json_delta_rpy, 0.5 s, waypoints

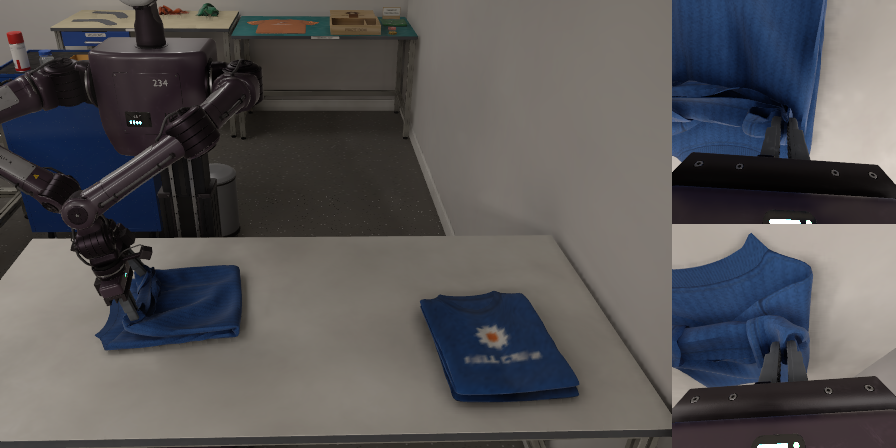R 277 -46 867, -9 50 -86, -99 -17 0, 8. L 461 -11 869, -4 23 -97, 99 17 0, 8. Base. Camera 1567 455 1753, -87 1 -50, 0 100 1

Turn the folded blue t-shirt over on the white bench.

{"right": {"position": {"x": 1.7, "y": -8.7, "z": -14.9}, "rotation": {"roll": 4.6, "pitch": 0.5, "yaw": 0.2}}, "left": {"position": {"x": 2.9, "y": -9.0, "z": -14.6}, "rotation": {"roll": 2.0, "pitch": 0.0, "yaw": 0.1}, "grip": 0.04}}
